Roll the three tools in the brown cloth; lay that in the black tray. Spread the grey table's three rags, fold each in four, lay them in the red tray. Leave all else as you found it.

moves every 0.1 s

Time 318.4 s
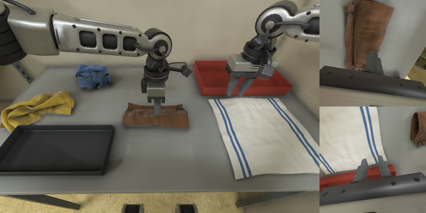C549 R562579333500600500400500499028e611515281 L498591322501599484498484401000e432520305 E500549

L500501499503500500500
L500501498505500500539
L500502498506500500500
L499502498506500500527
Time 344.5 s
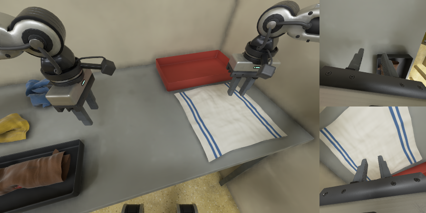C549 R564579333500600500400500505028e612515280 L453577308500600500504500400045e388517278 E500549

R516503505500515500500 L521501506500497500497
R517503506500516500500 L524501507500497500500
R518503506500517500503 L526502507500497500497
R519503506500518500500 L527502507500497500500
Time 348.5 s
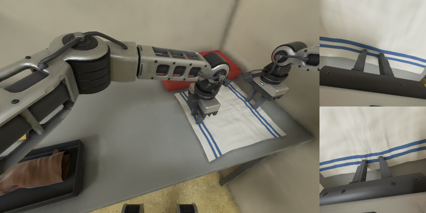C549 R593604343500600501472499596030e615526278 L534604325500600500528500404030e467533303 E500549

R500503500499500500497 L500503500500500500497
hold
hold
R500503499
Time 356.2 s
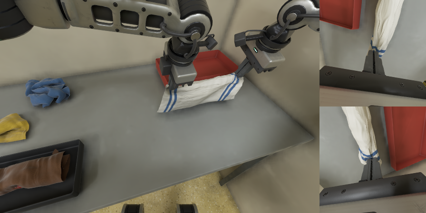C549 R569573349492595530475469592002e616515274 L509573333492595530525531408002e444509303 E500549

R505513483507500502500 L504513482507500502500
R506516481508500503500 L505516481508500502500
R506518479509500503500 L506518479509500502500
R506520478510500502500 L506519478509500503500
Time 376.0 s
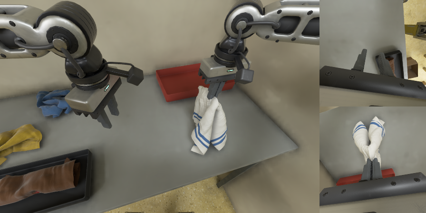C549 R540577326500600500404500473002e603517289 L468574302500600500474500403031e397518288 E500549

R484520518
R484522519501501499500
R485522518
R485523517
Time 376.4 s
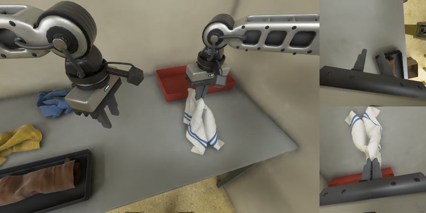C549 R533587334501600500403501474002e595521296 L468574302500600500474500403031e397518288 E500549

R485526516
R485529516
R485531516
R485531515
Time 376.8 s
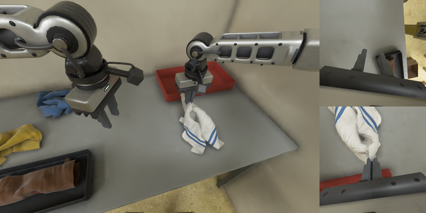C549 R527599341501600500403501474002e586527301 L468574302500600500474500403031e397518288 E500549

R486530515
R488528513
R489524511
R492518509
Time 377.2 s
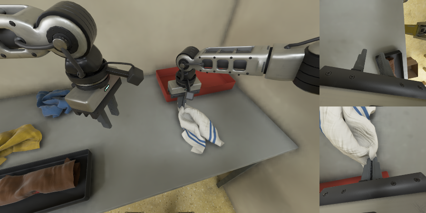C549 R522611346501600500403501474002e577535304 L468574302500600500474500403031e397518288 E500549

R495511507500500501513
R497505505
R498501503500500500517
R499500502
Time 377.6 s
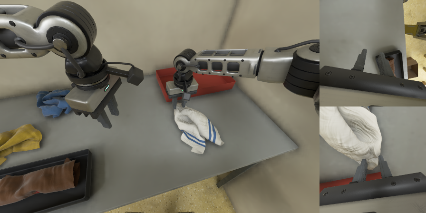C549 R520613348500600500403500474030e574537304 L468574302500600500474500403031e397518288 E500549

R501499501
R504493499500502500500
R508485498500506500500
R513475497500510500500e516481496
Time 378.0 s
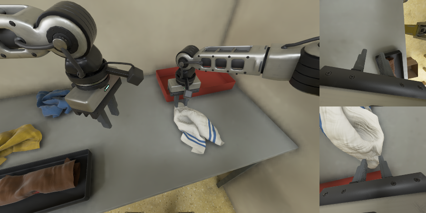C549 R523608347500600500402500480030e576535304 L468574302500600500474500403031e397518288 E500549

R518469495500513500500
R522470494500514500500
R523475493500514500500
R524481493500514500500
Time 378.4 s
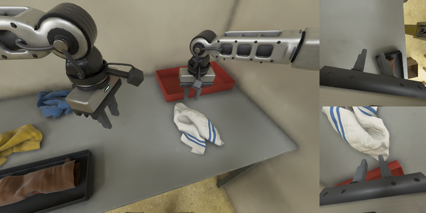C549 R532597345500600501400500500030e585528301 L468574302500600500474500403031e397518288 E500549

R526487491500515500500
R529491489500515500500
R532493487500516500500
R534493485499516500500
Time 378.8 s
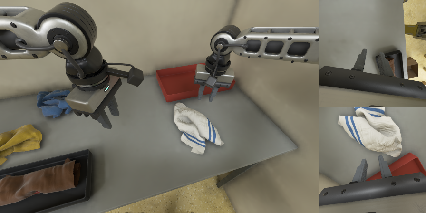C549 R545593340500600501403500523030e597525295 L468574302500600500474500403031e397518288 E500549

R536494485499516500500
R536495485500516500500
R535495485500515500500
R532495486500514500500
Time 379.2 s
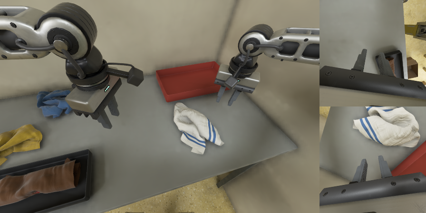C549 R560591334500600501410500544030e609524284 L468574302500600500474500403031e397518288 E500549

R529496487500513500500
R524497489499511500500
R519497491499508500500
R510498495500504499500
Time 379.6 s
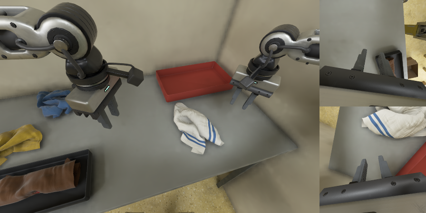C549 R569589329500600500418500557030e616524276 L468574302500600500474500403031e397518288 E500549

R504499499
R500500500500500500500
hold
R500500500 L501500500500499500500
L508503500500496500500
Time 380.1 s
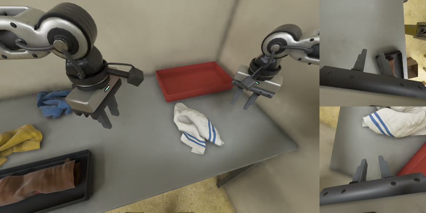C549 R569589329500600500418500557030e617524275 L468574302500600500475500403031e397518288 E500549

L516507500500492500503
L522510499500488500500
L525512500500486500500
L528513500500484500500
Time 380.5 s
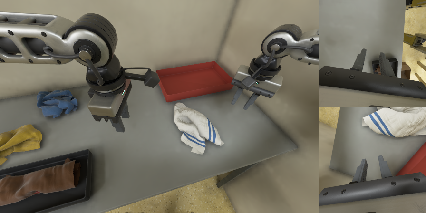C549 R569589329500600500418500557030e617524275 L477578302500600500490500400034e405519294 E500549

L530514500500483500504
L532514499500482500500
L533515499500482500500
L533516499500482500500
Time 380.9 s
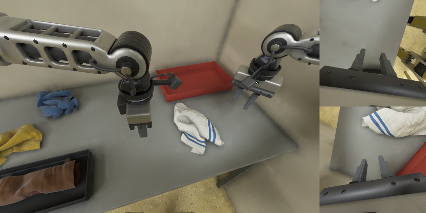C549 R569589329500600500418500557030e617524275 L490584302499600500516500401038e419521301 E500549

L532516499500482500500
L530516500500483500500e532504508
Re499496501 L529516499500484499503e530506506
R500500500 L528517499500484499500
